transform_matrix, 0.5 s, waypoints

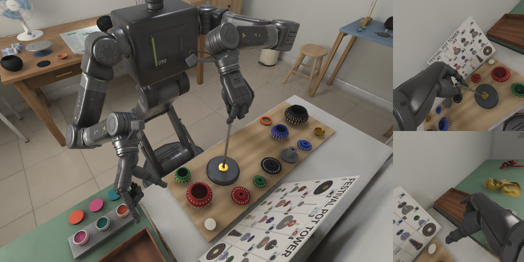R 476 -339 993, 69 28 -67, 38 -93 0, 68, tips 15 -9 124, 15 103 125, 6 44 74, -10 40 66, -21 39 59. L 439 -25 1086, 0 0 -100, -98 18 0, 0, tips 5 -40 125, 26 -55 126, 6 -44 73, -10 -40 66, -21 -40 59. Base. Camera 742 -383 1515, -55 41 -73, 61 79 -1
right matrix: 0.618 0.376 0.690 0.476 0.250 -0.927 0.281 -0.339 0.745 -0.001 -0.667 0.993; gripper: 0.068; thumb: 0.015 -0.009 0.124; index: 0.015 0.103 0.125; middle: 0.006 0.044 0.074; ring: -0.010 0.040 0.066; little: -0.021 0.039 0.059
left matrix: -0.178 -0.984 0.001 0.439 -0.984 0.178 -0.004 -0.025 0.004 -0.002 -1.000 1.086; gripper: 0.000; thumb: 0.005 -0.040 0.125; index: 0.026 -0.055 0.126; middle: 0.006 -0.044 0.073; ring: -0.010 -0.040 0.066; little: -0.021 -0.040 0.059
base: 0.000 0.000 0.000

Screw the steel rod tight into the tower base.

right matrix: 0.619 0.376 0.690 0.477 0.251 -0.927 0.280 -0.339 0.745 0.000 -0.667 0.993; index: 0.015 0.102 0.125; ring: -0.010 0.040 0.067; little: -0.022 0.039 0.059
left matrix: -0.178 -0.984 0.001 0.439 -0.984 0.178 -0.005 -0.025 0.004 -0.002 -1.000 1.086; gripper: 0.003; thumb: 0.016 -0.036 0.124; index: 0.016 -0.060 0.125; middle: 0.006 -0.044 0.072; ring: -0.010 -0.040 0.065; little: -0.021 -0.040 0.058
